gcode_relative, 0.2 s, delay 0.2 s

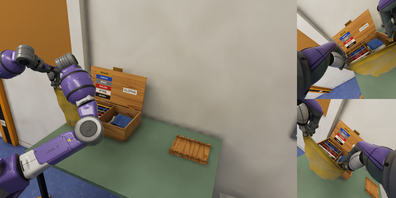R 561 -144 338, 10 2 -99, 98 19 11, 0, tips 16 39 125, 21 53 126, 4 50 125, -13 48 122. L 558 28 333, 10 1 -99, -99 -1 -10, 0, tips 14 -42 126, 21 -52 126, 3 -49 126, -13 -48 122. Base. Camera -154 -777 787, 83 33 -46, 40 -91 6

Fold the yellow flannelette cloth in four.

T1 G91 G1 X0.0 Y0.0 Z0.0 A0.0 B0.0 C0.0 S32.9
T1 M100 (thumb) -0.5 -14.8 0.5
T1 M100 (index) 0.0 12.8 0.0
T1 M100 (middle) 0.5 9.7 -0.7
T1 M100 (ring) 0.8 7.1 -1.4
